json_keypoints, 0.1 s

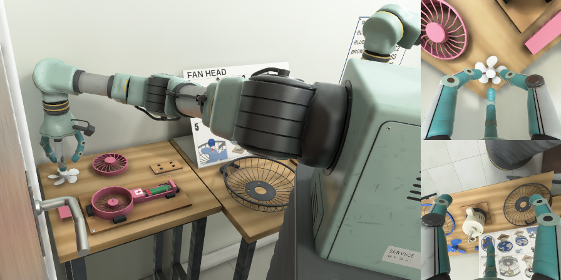R 452 11 251, 0 0 -100, 0 100 0, 142, tips 0 -82 147, 71 41 147, -71 41 147. L 292 731 59, 0 -1 -100, -90 -43 1, 38, tips 0 27 146, 23 -13 147, -24 -13 147. Base. Camera -375 237 608, 85 13 -50, 21 -97 10
{"right": {"points": [452.6, 10.6, 371.2, 452.1, -70.5, 251.2, 452.6, 91.6, 251.1], "thumb": [0.0, -81.8, 146.7], "index": [70.7, 40.8, 146.7], "middle": [-70.7, 40.8, 146.7]}, "left": {"points": [292.0, 731.8, 178.9, 265.6, 718.2, 59.1, 318.0, 743.4, 58.8], "thumb": [0.0, 27.4, 146.5], "index": [23.2, -13.4, 146.8], "middle": [-23.6, -13.3, 146.6]}, "base": [0.0, 0.0, 0.000]}

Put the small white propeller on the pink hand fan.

{"right": {"points": [453.0, 9.7, 370.9, 452.6, -71.4, 250.9, 453.1, 90.7, 251.0]}, "left": {"points": [291.7, 736.8, 177.2, 265.4, 724.8, 57.1, 318.7, 748.0, 57.2], "thumb": [0.0, 27.5, 146.9], "index": [23.6, -13.5, 146.9], "middle": [-23.1, -13.6, 146.7]}, "base": [0.1, 0.2, 0.000]}
